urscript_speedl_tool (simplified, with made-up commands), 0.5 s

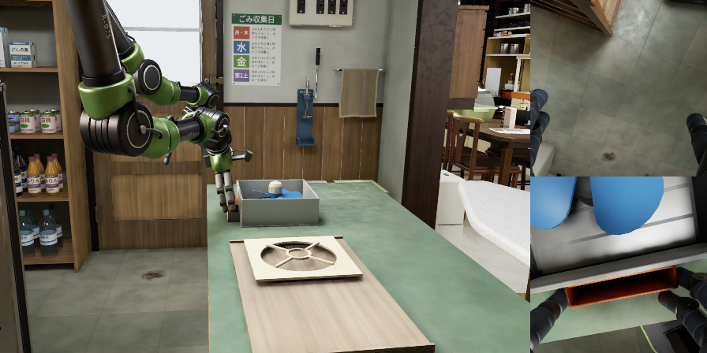R -90 383 1288, 19 98 2, 0 2 -100, 88, tips 0 -54 145, 12 57 146, -12 46 147. L -270 360 1703, 0 100 0, -93 0 -37, 126, tips 0 75 145, 12 -74 147, -12 -74 147. Base. Camera 427, 0 24 97, 100 -2 0

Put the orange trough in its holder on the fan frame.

right: speedl(in_tool([0.000, -0.002, -0.004, 0.00, 0.00, 0.00]), a=5)
right: rq_move(103)
right: set_thumb([0.000, -0.020, 0.000])
right: set_index([0.000, 0.026, -0.001])
right: set_middle([0.000, 0.009, 0.000])
left: speedl(in_tool([0.000, 0.000, 0.000, 0.00, 0.00, 0.00]), a=5)
left: rq_move(0)
left: set_thumb([0.000, 0.000, 0.000])
left: set_index([0.000, 0.000, 0.000])
left: set_middle([0.000, 0.000, 0.000])
set_base([0.000, 0.000, 0.000])
